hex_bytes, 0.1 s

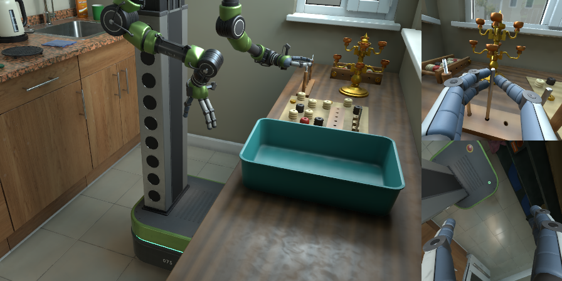R -30 573 1268, 4 100 -2, 68 -5 -73, 126, tips 0 -75 146, 12 74 147, -12 74 147. L 494 493 1784, 98 2 -19, -19 -1 -98, 7, tips 0 13 145, 12 -11 147, -12 -11 147. Base. Camera 1376, 1 46 89, 100 -3 0

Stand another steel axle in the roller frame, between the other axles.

8008008008008008000008008008008008008008008008008B086B8187D680180CDE58008308008007CA8008007CA800800800800
